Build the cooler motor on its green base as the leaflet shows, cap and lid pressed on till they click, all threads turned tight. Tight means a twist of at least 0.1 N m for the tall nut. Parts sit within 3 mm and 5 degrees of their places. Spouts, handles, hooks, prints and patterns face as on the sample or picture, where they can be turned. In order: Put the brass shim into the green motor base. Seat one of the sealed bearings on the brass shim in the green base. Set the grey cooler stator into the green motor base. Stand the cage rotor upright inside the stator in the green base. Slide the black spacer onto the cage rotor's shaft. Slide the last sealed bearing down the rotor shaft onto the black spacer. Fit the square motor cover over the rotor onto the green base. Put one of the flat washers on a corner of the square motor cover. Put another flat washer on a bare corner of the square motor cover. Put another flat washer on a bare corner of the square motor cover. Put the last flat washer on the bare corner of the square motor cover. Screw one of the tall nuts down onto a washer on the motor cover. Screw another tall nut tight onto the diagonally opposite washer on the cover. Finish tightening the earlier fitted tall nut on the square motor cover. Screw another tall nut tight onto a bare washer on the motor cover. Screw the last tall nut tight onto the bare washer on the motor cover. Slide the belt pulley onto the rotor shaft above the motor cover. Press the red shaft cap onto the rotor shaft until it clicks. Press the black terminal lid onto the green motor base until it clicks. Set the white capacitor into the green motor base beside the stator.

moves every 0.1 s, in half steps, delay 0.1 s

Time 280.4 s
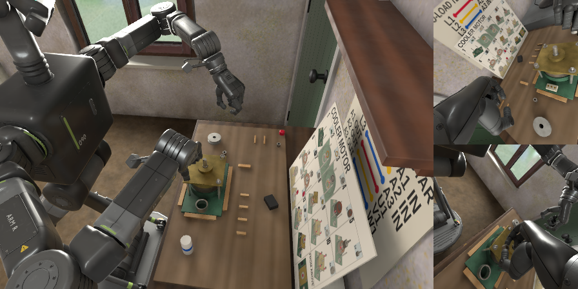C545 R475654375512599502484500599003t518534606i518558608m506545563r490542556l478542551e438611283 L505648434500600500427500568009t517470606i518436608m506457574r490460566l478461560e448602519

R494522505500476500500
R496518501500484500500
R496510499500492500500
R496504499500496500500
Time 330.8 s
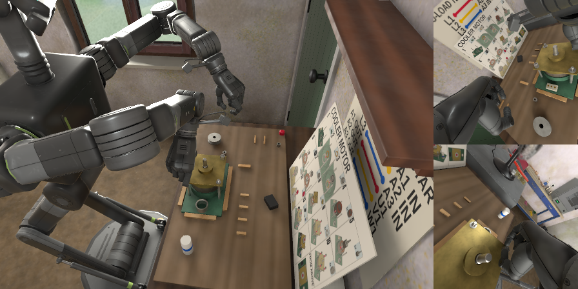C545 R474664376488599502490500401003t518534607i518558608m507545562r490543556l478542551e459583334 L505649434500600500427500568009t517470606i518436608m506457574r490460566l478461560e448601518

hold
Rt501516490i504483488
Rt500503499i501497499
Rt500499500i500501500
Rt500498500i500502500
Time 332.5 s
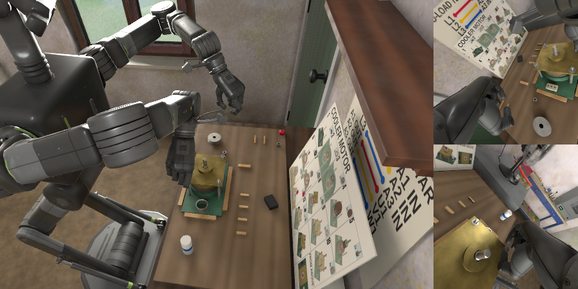C545 R473664375488599499505500400010t517530607i518564608m507544574r490540565l478539559e459582335 L505648434500600500427500568009t517470606i518436608m506457574r490460566l478461560e448601518

R498498499500392500500e485472479
R498498499500386500500
R498498499500386500500
R498498499502386501500
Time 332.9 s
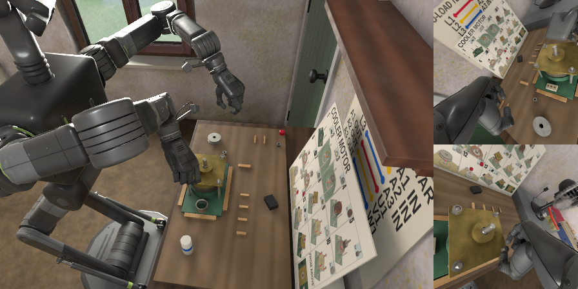C545 R473664376491599491571500430009t517530607i518564608m507544574r490540566l478539559e456577331 L505648434500600500427500568009t517470606i518436608m506457574r490460566l478461560e448601518

R498498499502384501500e476510405
R498498499500384500500
R498498499500392500500
R498498499501406498500
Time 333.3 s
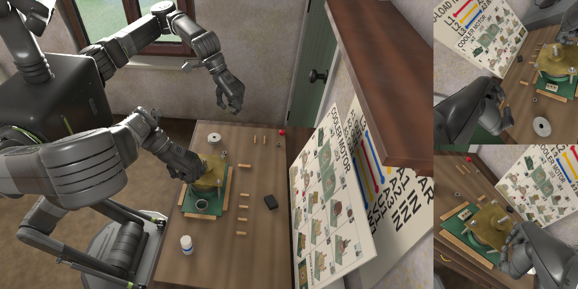C545 R474664376500599487600501501009t517530607i518564608m507544574r490540566l478539559e451578314 L505648434500600500427500568009t517470606i518436608m506457574r490460566l478461560e448601518

R498498499502430499500e463506433
R498498499502462501500
hold
hold
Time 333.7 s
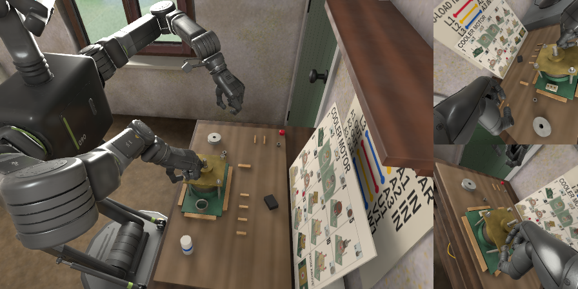C545 R473664376505599489591500542009t517530607i518564608m507544574r490540566l478539559e445579301 L505648434500600500427500568009t517470606i518436608m506457574r490460566l478461560e448601519

hold
Rt500501500i500499500
Rt500505500i500495500
hold
Ri500495500
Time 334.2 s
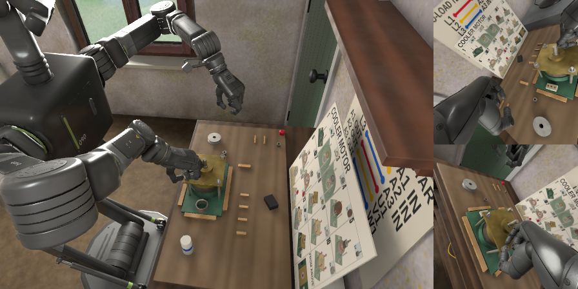C545 R474664376505599489591500542009t517530607i518563608m507544574r490540566l478539559e444579300 L505648434500600500427500568009t517470606i518436608m506457574r490460566l478461560e448601519

Rt500498499i500495500
Ri501495500
Rt501506496i501493496r500500499
Rt502518491i503485489m500500497r500500497l500500498
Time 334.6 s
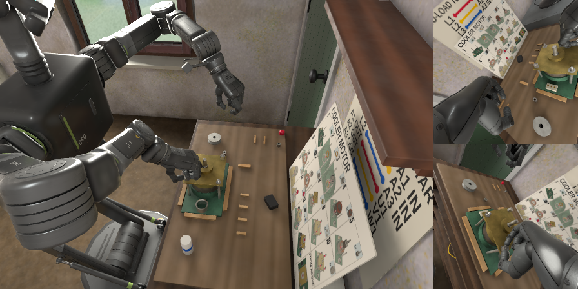C545 R474664376505599489591500541005t517531606i518558608m507544574r490540566l478539559e444579300 L505648434500600500427500568009t517470606i518436608m506457574r490460566l478461560e448601519

Rt504526484i506478481l501500497
Rm500500497r500500497
Rt503527483i505475480m500500497r500500497l501501498
Rm500500497r500500497l501500498
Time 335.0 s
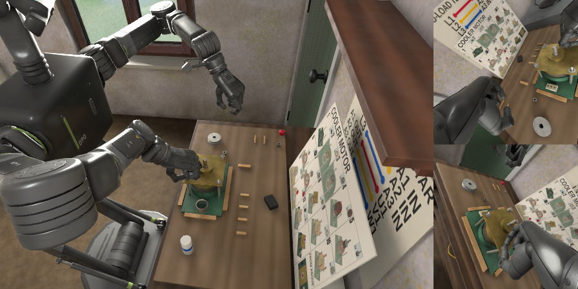C545 R474664376505599489591500541002t517534606i519558608m507544571r490540563l479540557e444579300 L505648434500600500427500568009t517470606i518436608m506457574r490460566l478461560e448601519

R499500498501504498500t504526482i506475479m500500497r500500497l500500498
R499502498500534500500i506474478m500500497r500500497l500500498
R501502498500568500500e537498565
R501500498498564499500m500500497r500501497l500501498
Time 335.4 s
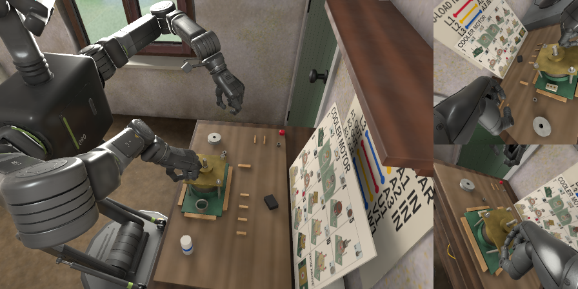C545 R474664376504599489594500534002t517534606i519558609m507544567r490540560l479540554e445579302 L505648434500600500427500568009t517470606i518436608m506457574r490460566l478461560e448601519

R499500498498536499500
R499500498500510500500
Rm500501498r499501499l500501498
hold
